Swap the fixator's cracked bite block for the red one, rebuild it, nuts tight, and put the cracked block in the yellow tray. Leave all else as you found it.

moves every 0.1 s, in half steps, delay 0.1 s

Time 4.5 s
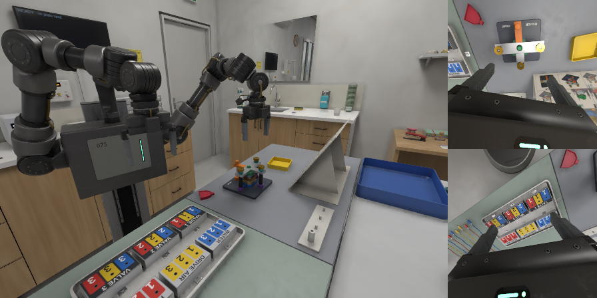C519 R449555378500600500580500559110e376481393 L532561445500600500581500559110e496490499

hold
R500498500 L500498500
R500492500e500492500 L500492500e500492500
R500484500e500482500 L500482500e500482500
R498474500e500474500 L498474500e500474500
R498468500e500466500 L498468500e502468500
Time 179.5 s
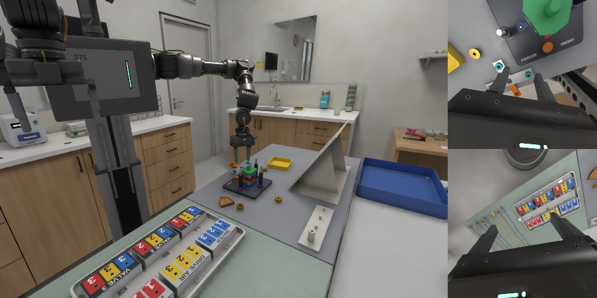C519 R414524351500600500581500559110e359420351 L521602479500600500410500456052e523494528

L530534550500434500500
L524526532500452500500
L513516517500472498500
L506508508500488498500
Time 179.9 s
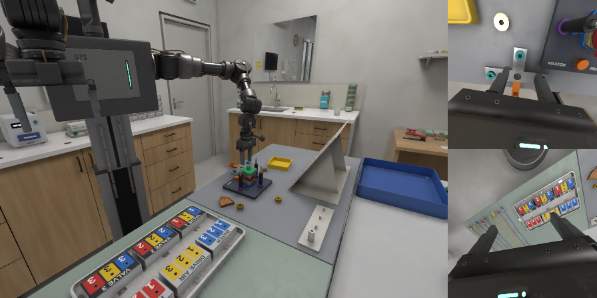C519 R414524351500600500581500559110e359420351 L527608489499600500438499422052e522495532

hold
L500500500
hold
hold
L502514500
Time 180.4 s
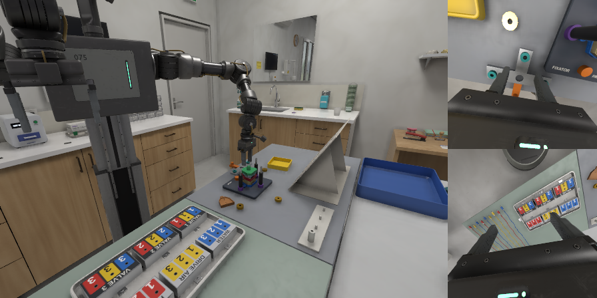C519 R414524351500600500581500559110e359420351 L528609489500600500440500420052e522495532

L502528500
L500538500
L500540500
L500530500
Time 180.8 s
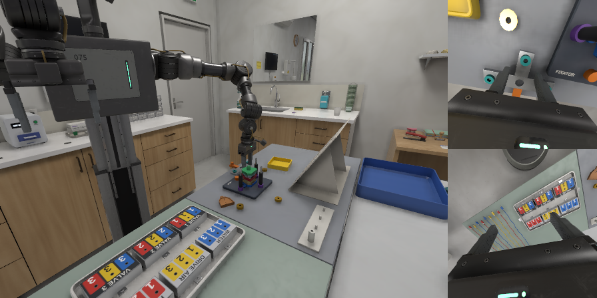C519 R414524351500600500580500559110e359420351 L528616489500600500440500420052e523498527

L500518500500500500460
L500510500500500500460
L500504498500500500460
L498500500500500500460
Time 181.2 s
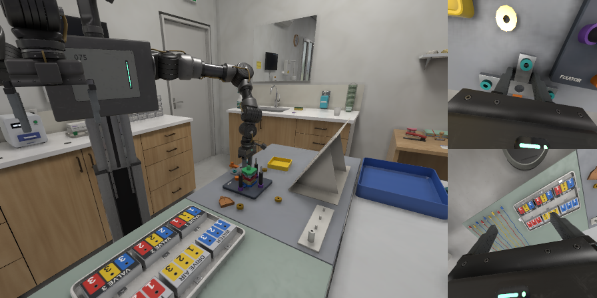C519 R414524351500600500581500559110e359420351 L528619489500600500440500420030e524499526

hold
L500500500
L500500500
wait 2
L500494500
L500490500
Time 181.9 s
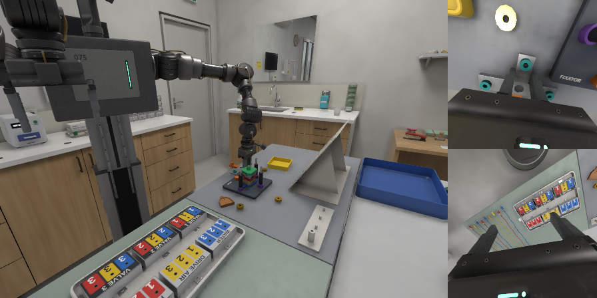C519 R414524351500600500581500559110e359420351 L528619489500600500440500420029e524499526

L500482500
L498474500
L495468495
L490462492
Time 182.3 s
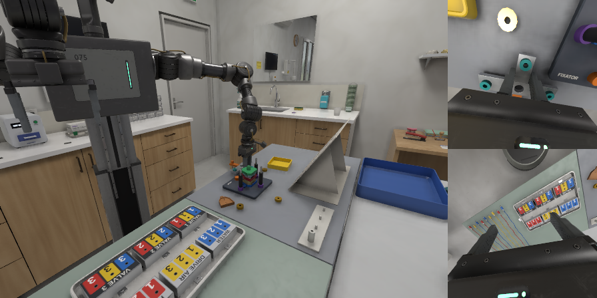C519 R414524351500600500581500559110e359420351 L528615489500600500440500420029e523497529

L481460483
L474458478
L468458468
L464458461
